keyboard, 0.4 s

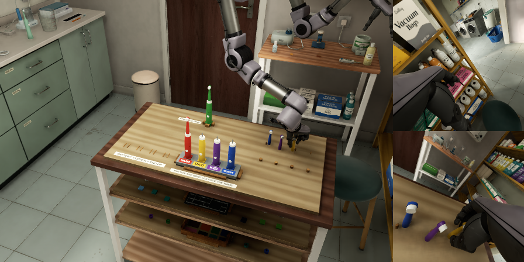R 422 894 1173, 5 100 5, 69 -7 72, 24, tips 15 28 124, 22 68 125, 5 66 125, -11 40 66, -27 38 59. L 786 492 1436, 0 100 0, -75 0 66, 96, tips 15 12 123, 26 -105 124, 5 -106 125, -16 -106 122, -40 -102 103. Base. Camera 953, 0 58 82, 100 0 0

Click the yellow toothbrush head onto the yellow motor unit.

R> f1 x11 thumb 0 5 0 index 0 -4 0 middle 0 -7 0
